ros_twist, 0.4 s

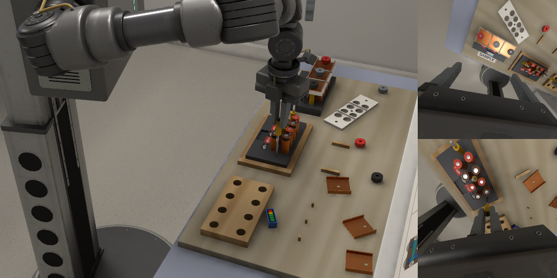R 499 -68 144, 0 0 -100, 89 -46 0, 12. L 547 271 277, 0 0 -100, 0 -100 0, 110. Base. Camera 526 -1225 949, -13 79 -60, 99 16 -1

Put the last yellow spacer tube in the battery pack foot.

right_twist: {linear: {x: -0.002, y: -0.001, z: -0.059}, angular: {x: 0.01, y: 0.00, z: 0.00}}
right_gripper: {position: 0.009}
left_twist: {linear: {x: 0.000, y: 0.000, z: 0.000}, angular: {x: 0.00, y: 0.00, z: 0.00}}
left_gripper: {position: 0.110}
cmd_vel: {linear: {x: 0.000, y: 0.000}, angular: {z: 0.000}}
